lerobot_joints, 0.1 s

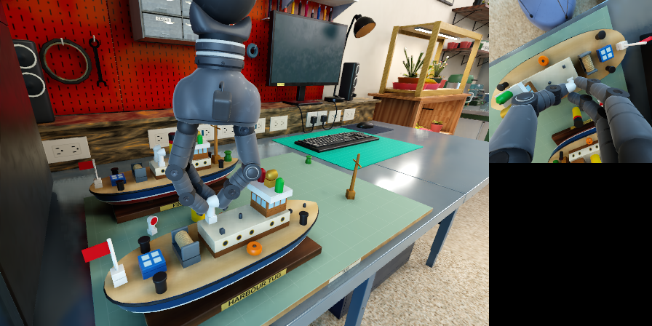R joints 109 28 -109 125 -69 7 119, 596 -33 998, 0 7 -100, 38 92 6, 2, tips 0 -14 176, 15 15 178, -15 6 176. Torso joints 717. Camera 300 76 1174, 82 -44 -36, -47 -88 3
{"j1.pos": 108.8, "j2.pos": 27.7, "j3.pos": -108.5, "j4.pos": 124.7, "j5.pos": -69.1, "j6.pos": 7.4, "j7.pos": 118.6, "grip.pos": 1, "thumb_x.pos": 0.0, "thumb_y.pos": -14.1, "thumb_z.pos": 175.9, "index_x.pos": 15.2, "index_y.pos": 15.5, "index_z.pos": 178.1, "middle_x.pos": -15.2, "middle_y.pos": 5.6, "middle_z.pos": 176.0, "t1.pos": 716.9}

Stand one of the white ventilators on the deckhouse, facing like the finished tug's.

{"j1.pos": 108.8, "j2.pos": 27.6, "j3.pos": -108.5, "j4.pos": 124.7, "j5.pos": -69.2, "j6.pos": 7.3, "j7.pos": 118.7, "grip.pos": 0, "thumb_x.pos": 0.0, "thumb_y.pos": -15.1, "thumb_z.pos": 175.9, "index_x.pos": 15.2, "index_y.pos": 14.5, "index_z.pos": 178.1, "middle_x.pos": -15.2, "middle_y.pos": 6.2, "middle_z.pos": 175.6, "t1.pos": 716.5}
